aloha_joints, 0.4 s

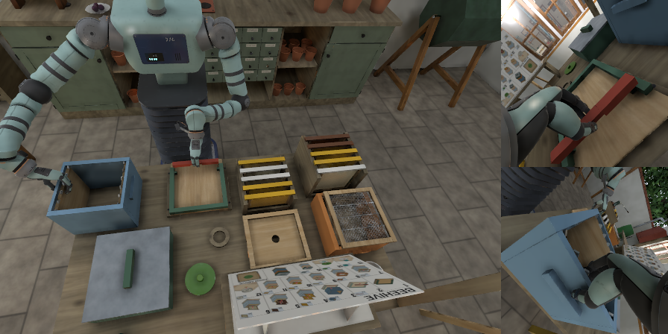R joints 38 56 -17 67 125 -93 -71, 541 -391 156, 30 0 -95, -1 100 0, 16, tips 13 25 104, 19 53 105, 4 54 105. L joints 20 19 -39 117 29 -105 80, 418 79 92, 1 -2 -100, -100 2 -1, 13, tips 13 -26 104, 17 -52 105, 3 -52 105. Torso joints 248. Base. Camera 1065 144 985, -55 16 -82, 16 98 8
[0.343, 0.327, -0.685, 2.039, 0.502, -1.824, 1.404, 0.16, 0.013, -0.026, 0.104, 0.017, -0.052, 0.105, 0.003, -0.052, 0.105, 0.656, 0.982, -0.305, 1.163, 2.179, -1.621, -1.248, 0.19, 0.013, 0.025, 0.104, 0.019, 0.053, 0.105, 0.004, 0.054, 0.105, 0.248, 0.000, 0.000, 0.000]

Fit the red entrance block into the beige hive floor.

[0.331, 0.315, -0.694, 2.017, 0.474, -1.829, 1.423, 0.00, 0.015, -0.044, 0.097, 0.017, -0.040, 0.101, 0.004, -0.046, 0.103, 0.655, 0.985, -0.305, 1.170, 2.181, -1.622, -1.243, 0.01, 0.017, 0.059, 0.085, 0.016, 0.028, 0.093, 0.004, 0.041, 0.099, 0.248, 0.000, 0.000, 0.000]
